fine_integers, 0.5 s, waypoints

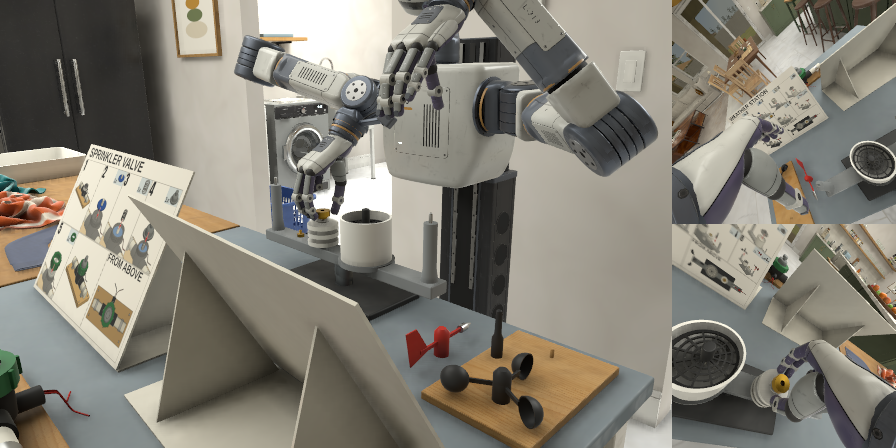R 481 59 143, 0 0 -100, 98 -19 0, 33, tips 14 22 124, 23 71 126, 6 71 126, -9 40 62, -21 40 55. L 501 291 347, 0 0 -100, -100 0 0, 96, tips 15 12 123, 21 -106 124, 4 -106 125, -13 -107 122, -28 -104 102. Camera 1124 820 417, -63 -72 -29, -74 67 -3
48088,5913,14301,24165,20031,-10,3336,1443,2241,12421,2313,7053,12556,605,7101,12568,-933,3979,6194,-2115,3962,5540,50147,29142,34731,22212,-22215,12,9600,1501,1198,12309,2111,-10566,12424,402,-10619,12530,-1256,-10691,12154,-2815,-10436,10223

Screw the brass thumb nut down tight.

48109,5891,14350,10914,29451,0,3573,1448,2118,12429,2361,7239,12553,599,7258,12563,-1005,4000,6596,-2131,3958,5836,50166,29148,34715,22214,-22216,-3,9600,1501,1198,12309,2111,-10566,12424,402,-10619,12530,-1256,-10691,12154,-2815,-10436,10223
